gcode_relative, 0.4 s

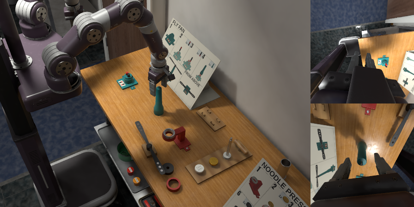R 477 -190 967, 0 0 -100, -93 -36 0, 70. L 273 320 1060, 0 0 -100, 95 -31 0, 24. Base. Camera -108 -1237 2121, 33 61 -72, 88 -48 0

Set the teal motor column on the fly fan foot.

T1 G91 G1 X-0.6 Y-0.4 Z-27.2
